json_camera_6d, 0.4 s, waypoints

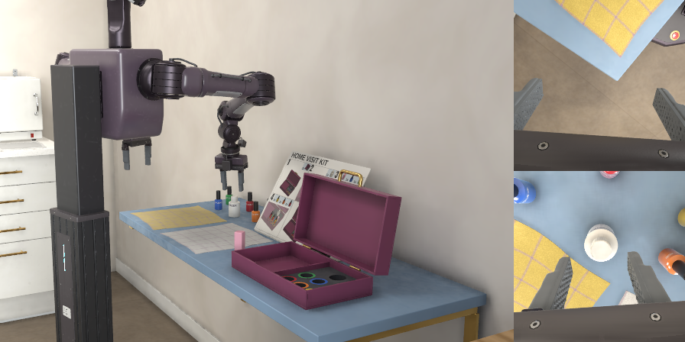R -87 59 2475, 5 95 30, 92 7 -38, 54. L -445 -25 2541, 0 98 17, -49 15 -86, 110. Base. Camera 607, 0 -98 -18
{"right": {"position": [-0.087, 0.059, 2.475], "rotation": [0.388, -0.296, 0.873, 0.920, 0.072, -0.385], "gripper": 0.054}, "left": {"position": [-0.445, -0.025, 2.541], "rotation": [0.869, 0.083, -0.488, -0.495, 0.153, -0.855], "gripper": 0.110}, "base": [0.000, 0.000, 0.000]}

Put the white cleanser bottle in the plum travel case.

{"right": {"position": [-0.083, 0.094, 2.487], "rotation": [0.396, -0.295, 0.870, 0.917, 0.073, -0.392], "gripper": 0.054}, "left": {"position": [-0.445, -0.025, 2.541], "rotation": [0.869, 0.084, -0.489, -0.496, 0.153, -0.855], "gripper": 0.110}, "base": [0.000, 0.000, 0.000]}
